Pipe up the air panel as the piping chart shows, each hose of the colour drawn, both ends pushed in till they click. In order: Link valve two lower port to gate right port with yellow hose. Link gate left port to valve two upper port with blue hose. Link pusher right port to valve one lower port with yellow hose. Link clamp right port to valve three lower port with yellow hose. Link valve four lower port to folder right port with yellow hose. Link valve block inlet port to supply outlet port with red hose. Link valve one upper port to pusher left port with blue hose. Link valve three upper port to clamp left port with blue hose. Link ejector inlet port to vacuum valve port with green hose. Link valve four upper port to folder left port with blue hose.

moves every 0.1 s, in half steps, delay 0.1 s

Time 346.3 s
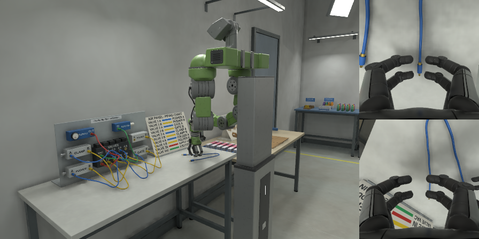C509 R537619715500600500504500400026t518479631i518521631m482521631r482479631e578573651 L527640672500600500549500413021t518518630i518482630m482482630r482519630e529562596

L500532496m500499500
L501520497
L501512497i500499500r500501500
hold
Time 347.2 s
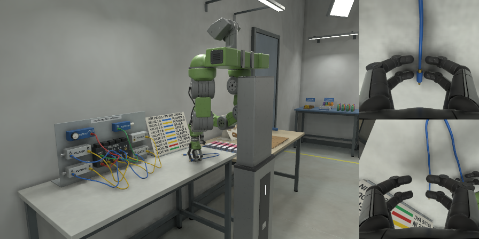C509 R537619715500600500504500400026t518479631i518521631m482521631r482479631e578573651 L527645672500600500548500413018t518517630i518483631m482483630r482517631e529564597

Lt500497500i500505500m500505500r500495500
Lt500497500i500505500m500505500r500495500
Lt500497500i500505500m500499500r500500499
Lt500497500i500505500m500499500r500501499
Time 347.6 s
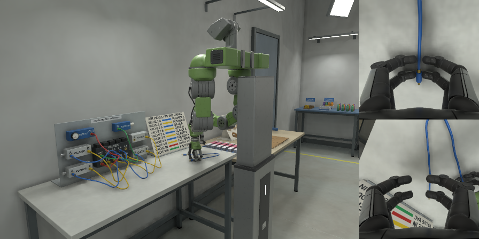C509 R537619715500600500504500400026t518479631i518521631m482521631r482479631e578573651 L527645672500600500548500413008t518512630i518489631m482487631r482513631e529564597

Lt500496500i500505500
Lt500496500i500505500
Lt500496500i500506500
Lt500495499i500507499
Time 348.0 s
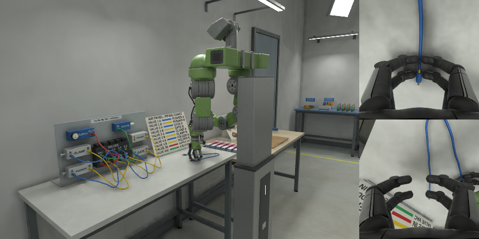C509 R537619715500600500504500400026t518479631i518521631m482521631r482479631e578573651 L527645672500600500548500413001t518509632i518493632m482486631r482514631e529564597

Lt500495496i500508494m500507496r500493497
Lt500487490i500520484m500520488r500481489
Lt500479482i500530472m500529478r500472478
Lt500478481i500532469m500529476r500471476
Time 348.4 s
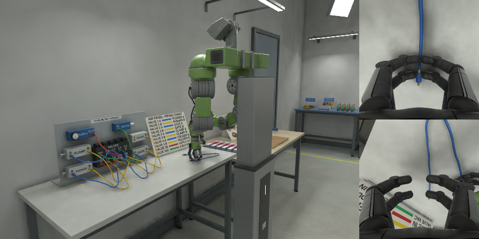C509 R537619715500600500504500400026t518479631i518521631m482521631r482479631e578573651 L527645672500600500549500413000t518509632i518493632m482488630r482512630e529564597

Li500532470
Lm500529477r500471477
Lt501478482
hold
hold
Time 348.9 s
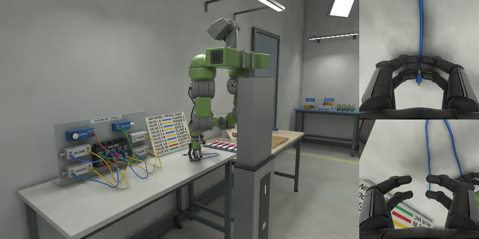C509 R537619715500600500504500400026t518479631i518521631m482521631r482479631e578573651 L527645672500600500549500413000t518509631i518494631m482489629r482512630e529564597

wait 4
L500490496
L500478496501498502500
R497500495 L499462489501496502500
R488504490 L498450477500494500500
R464518480 L492454446500486500500
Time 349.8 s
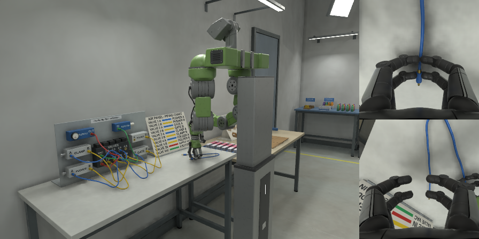C509 R537620715500600500504500400026t518479631i518521631m482521631r482479631e578573651 L527641671500600500550501413000t518509631i518494631m482489629r482512630e529563595

R438530468502502499500 L489464418500478500500
R423538460 L489472408498476501500
R419540457 L489478418497478499500t500478481
R433536463 L493488450497486499500
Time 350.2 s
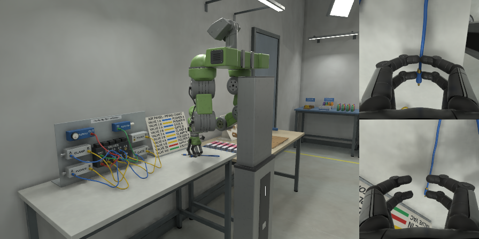C509 R524627708501600500503500400026t518479631i518521631m482521631r482479631e573575651 L525632655499600501562501422000t518509631i518494631m482489629r482512630e529561576

R452526474 L497496479
R474514488 L500498496498498501500
hold
hold
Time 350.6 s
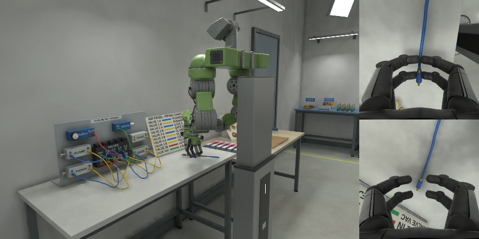C509 R515632704501600500503500400026t518479631i518521631m482521631r482479631e570575650 L524631650500600501566501425000t518509631i518494631m482489629r482512630e529561573

hold
hold
hold
hold
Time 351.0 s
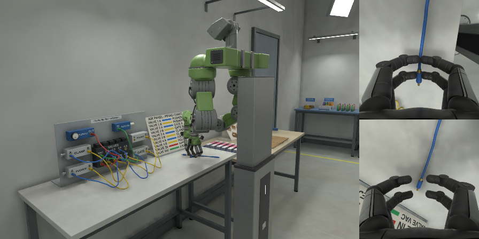C509 R515632704500600500503500400026t518479631i518521631m482521631r482479631e570575650 L524631650499600500566500425000t518509631i518494631m482489629r482512630e529560574

L499500498
hold
hold
hold
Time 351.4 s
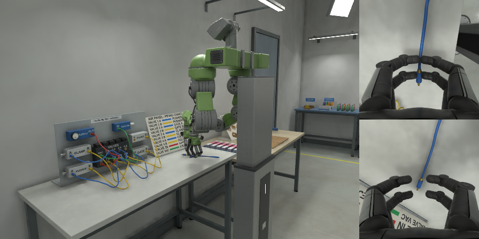C509 R515632704500600500503500400026t518479631i518521631m482521631r482479631e570575650 L524631650499600500566500425000t518509631i518494631m482489629r482512630e529561574

R500508496500510500500t500502500i500498500m500498500r500502500
R498520492500524500500
R497532490501536502500
R499540489501542502500
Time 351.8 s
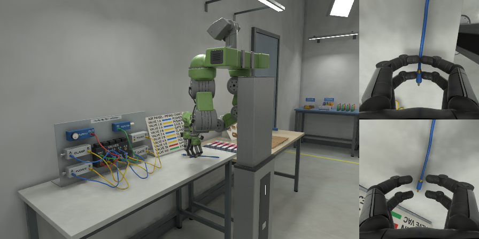C509 R514636703500600500487500401022t518481631i518519631m482519631r482481631e571576650 L524631650499600500566500425000t518509631i518494631m482489629r482512630e529561574

R499540489500534500500
R499534494500520500500
R500528496
R501520497501502502500
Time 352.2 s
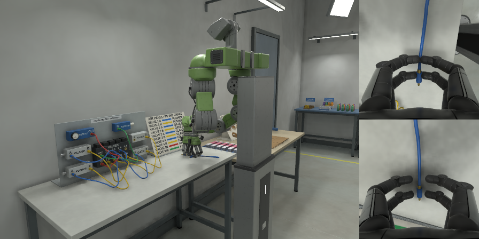C509 R514643702500600500471500404022t518481631i518519631m482519631r482481631e571577649 L524631650499600500566500425000t518509631i518494631m482489629r482512630e529561574

R501510497
hold
R501500497
Rt500502500i500497500m500497500r500503500
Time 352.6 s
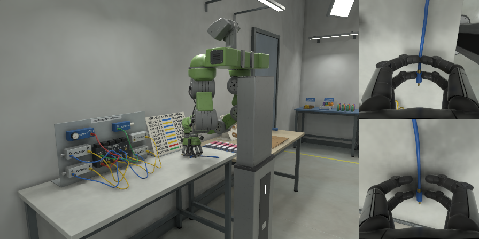C509 R514645701500600500470500404022t518481631i518519631m482519631r482481631e571578649 L524631650499600500566500425000t518509631i518494631m482489629r482512630e529561574

Rt500504500i500495500m500495500r500505500
Ri500495500m500495500
Rt500504500i500495500m500495500r500505500
Rt500503500i500495500m500495500r500505500
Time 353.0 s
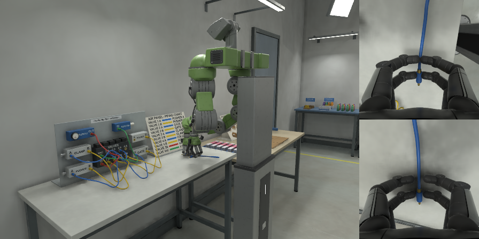C509 R514645702500600500470500404014t518485631i518515631m482514631r482485631e571578649 L524631650499600500566500425000t518509631i518494631m482489629r482512630e529561574

Rt500503500i500495500m500495500r500505500
Rt500503500i500495500m500500499r500499500
Rt500504500i500495500m500501499r500499499
Rt500504500i500495500
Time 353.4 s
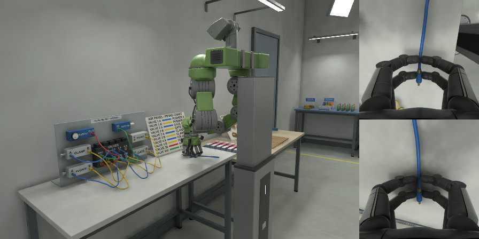C509 R514645701499600500470500404005t518489631i518509631m482513631r482487631e571578649 L524631650499600500566500425000t518509631i518494631m482489629r482512630e529561574

Rt500504500i500495500
Rt500504500i500495500
Rt500505499i500494499
Rt500504496i500493495m500494497r500505497
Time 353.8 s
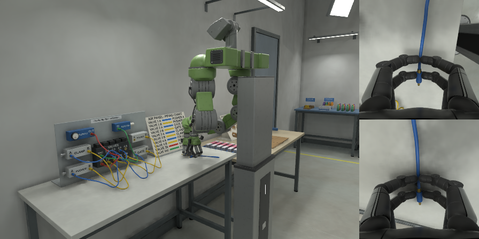C509 R514645701500600500470500404000t518491633i518507632m482514630r482486630e571578649 L524631650499600500566500425000t518509631i518494631m482489629r482512630e529561574

Rt501513489i500480485m500482489r500518489
Rt501520483i500471474m500473480r500528480
Rt500523481i500469471m500471477r500529477
hold
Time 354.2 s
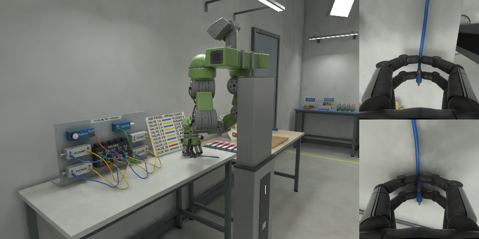C509 R514645701500600500470500404000t518491632i518506631m482511629r482488629e571578649 L524631650499600500566500425000t518509631i518494631m482489629r482512630e529561574

Rr500529477
hold
R500500500
Rr500530476
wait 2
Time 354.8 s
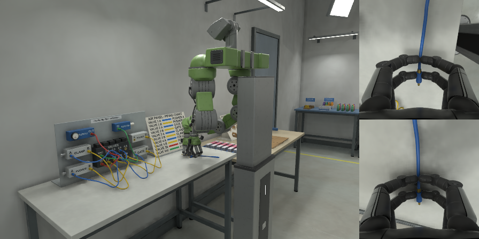C509 R514645702500600500470500404000t518492632i518507631m482511630r482488630e571578649 L524631650499600500566500425000t518509631i518494631m482489629r482512630e529561574

R501498497
R501492497
R501480497
R501466497i500468471
R501460497
R501464497
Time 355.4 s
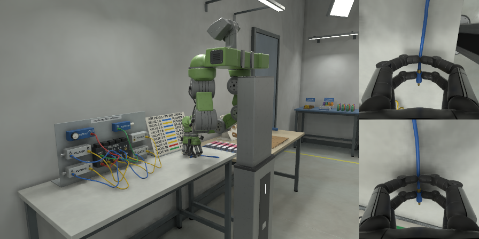C509 R514641702499600500470500404000t518491632i518507631m482511630r482488630e571577649 L524631650500600500566500425000t518509631i518494631m482489629r482512630e529561574

R502478499
R500490500
hold
hold
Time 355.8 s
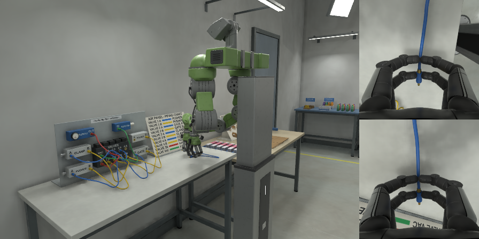C509 R514637702499600500470500404000t518491632i518507631m482511630r482488630e571576649 L524631650499600500566500425000t518509631i518494631m482489629r482512630e529561574

hold
R497478493502502499500 L494480492500506500500
R491454486502504499500 L486456485500514500500
R487428482500506500500 L479434479500524500500
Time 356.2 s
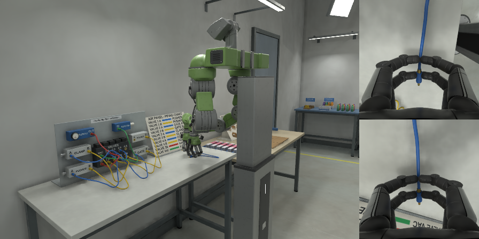C509 R514634701500600501469501405000t518491632i518507631m482511630r482488630e571575649 L523629650499600500564500423000t518509631i518494631m482489629r482512630e529559572

R483414475500508500500 L473426476500530500500
R475410468500510500500 L465438470500534500500
R467422456497512499500 L457458463499538498500
R458440445497514499500 L443472452497548499500
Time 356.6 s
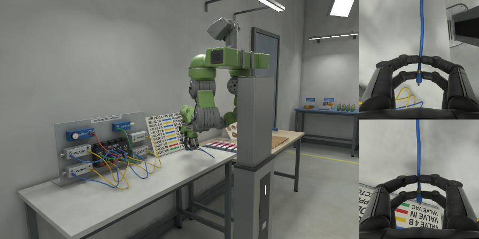C509 R510619697499600501464501407000t518491632i518507631m482511629r482488630e570569648 L518616645500600501548501412000t518509631i518494631m482489629r482512630e528558568

R449454436499516498500 L427476442498558501500
R444458430499518498500 L422478436498562501500
R443458428500518500500 L418476433498564501500
R444458427498518501500 L418476433498566501500
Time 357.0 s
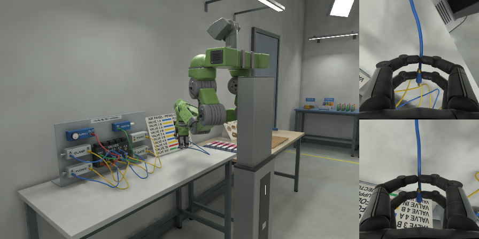C509 R500608684500600501454501411000t518491632i518507631m482511629r482488630e565562645 L504611634500600501510501401000t518509631i518494631m482489629r482512630e528560561

R445458429498520501500 L421474434498566501500
R446458431498518501500 L422476436498566501500
R448462434498516501500 L426478438498562501500
R459468447498514501500 L438482450499552503500
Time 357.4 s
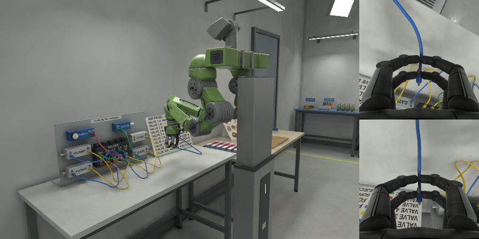C509 R488599669500600501442501419000t518491632i518507631m482511629r482488630e558554642 L487606620501600501462501407000t518509631i518494631m482489629r482512630e528561557

R470476461500512500500 L456486464499538503500
R485486478 L477492480498520501500
Re493506499 Le489538510
hold
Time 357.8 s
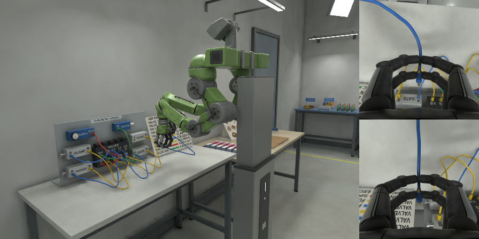C509 R481594660501600501435501424000t518491632i518507631m482511629r482488630e553549640 L476603612501600500438501422000t518509631i518494631m482489629r482512630e526561557

L504498500
hold
hold
hold
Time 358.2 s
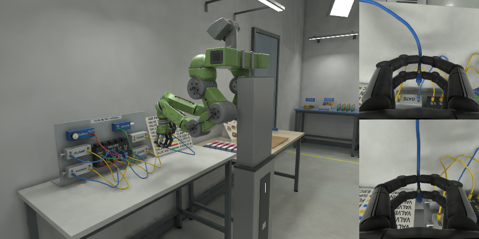C509 R481594660501600500436501424000t518491632i518507631m482511629r482488630e553550640 L477603612500600500438500422000t518509631i518494631m482489629r482512630e526561557

B500501500
B501502500
B501504500
B502505499
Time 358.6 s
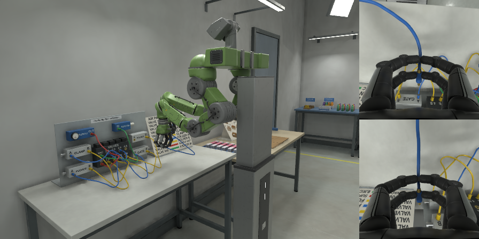C509 R481594660501600500436501424000t518491632i518507631m482511629r482488630e553550639 L476603611500600500438500422000t518509631i518494631m482489629r482512630e526561557

B502507499
B502508499
B502509499
B503509499
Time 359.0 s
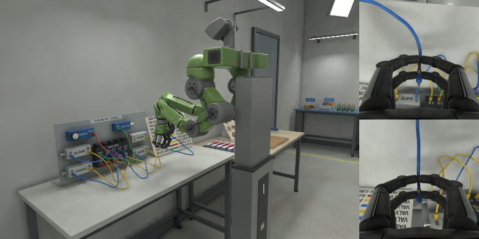C509 R478594658501600500435501424000t518491632i518507631m482511629r482488630e550550637 L473603610500600500438500422000t518509631i518494631m482489629r482512630e523561555

B503510499
B503510499
B503510499
B503509499
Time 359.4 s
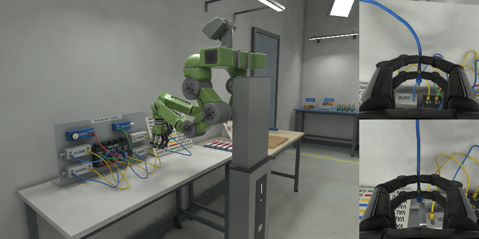C509 R475594656501600500435501424000t518491632i518507631m482511629r482488630e547550636 L470603608500600500437500422000t518509631i518494631m482489629r482512630e520561553

B503509499
B503508499
B502507499
B502506500
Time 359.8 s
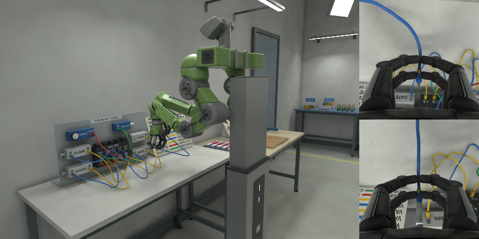C509 R472594654501600500435501424000t518491632i518507631m482511629r482488630e544550634 L467603606500600500437500422000t518509631i518494631m482489629r482512630e517561551

B501505500
B501503500
hold
B501501500
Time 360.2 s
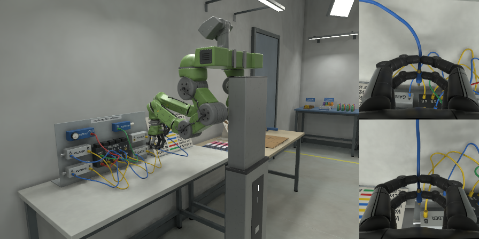C509 R470594653501600501435501424000t518491632i518507631m482511629r482488630e542550632 L465603605500600500437500422000t518509631i518494631m482489629r482512630e515561550

B501503499
B501505499
B502506499
B502508500
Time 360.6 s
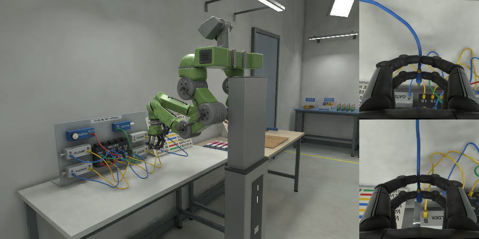C509 R470594653501600500435501424000t518491632i518507631m482511629r482488630e541550632 L464603605500600500437500422000t518509631i518494631m482489629r482512630e514561549

B503509499
B503510499
B503509499
B502508499
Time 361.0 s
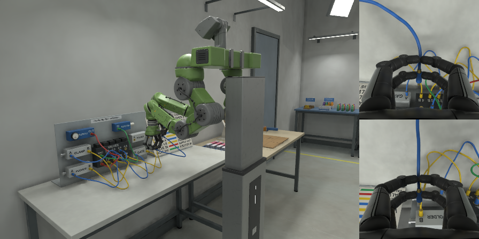C509 R466594651501600500435501424000t518491632i518507631m482511629r482488630e538550630 L461603602500600500437500423000t518509631i518494632m482489629r482512630e510561547

B502507499
B502505500
B501503500
hold
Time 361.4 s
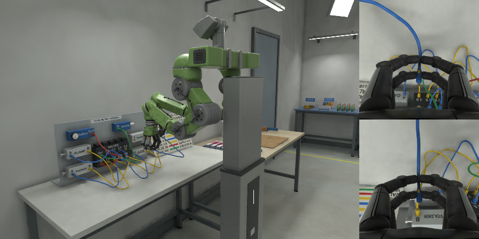C509 R464594649501600501434501424000t518491632i518507631m482511629r482488630e535550628 L458603601500600500437500423000t518509631i518494632m482489629r482512630e508561546

hold
R489498510 L490492516
R474500519501500502500 L472484534
R470500521 L452476557
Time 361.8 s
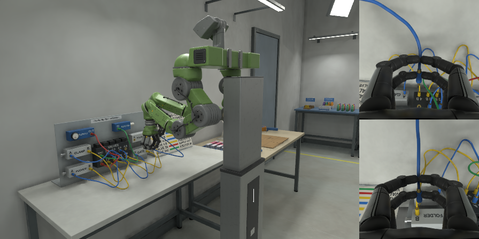C509 R461594651500600501434501425000t518492632i518507631m482511629r482488630e532550629 L456601604500600500437500423000t518509631i518494632m482489629r482512630e504560549

R477500518499500503500 L437474573
R489498510 L434470579
R499498503 L435466576
L438468574
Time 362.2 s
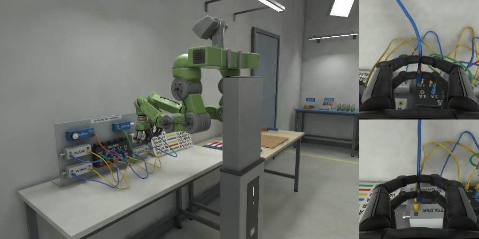C509 R457595654500600500434500425000t518492632i518507631m482511629r482488630e530549631 L443597618501600499437500423000t518509631i518494632m482489630r482512630e494555561

L444478567503500505500
L462512545499502507500
L477546520496502511500
L479562494489500514500
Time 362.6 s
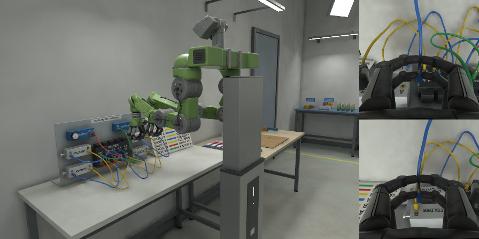C509 R458595654499600500434500425000t518492632i518507631m482511630r482488630e530550630 L432598630498600497436496423000t518509631i518494632m482489629r482512630e482553575

L476560478486500516500
L474554484489500514500
L473550495495500509500
R502498499 L478540504
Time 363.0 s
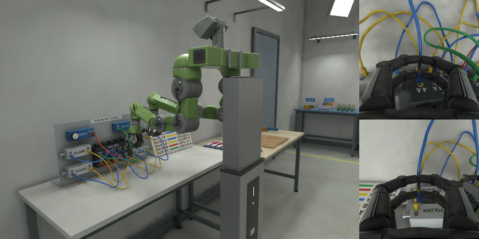C509 R458595653499600500434500425000t518492632i518507631m482511630r482488630e530549630 L426608628490599489437485424000t518509631i518494632m482489629r482512630e482558576

L485528505
hold
L502502499
L504498498
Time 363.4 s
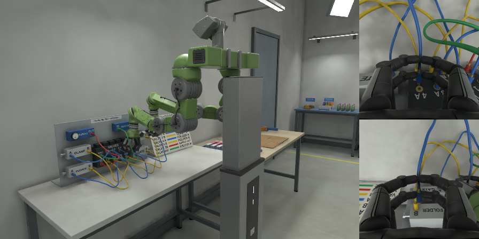C509 R458595654499600500434500425000t518492632i518507631m482511630r482488630e530549630 L423613629490599489437485424000t518509631i518494632m482489629r482512630e480560577

Le496508506
hold
hold
hold
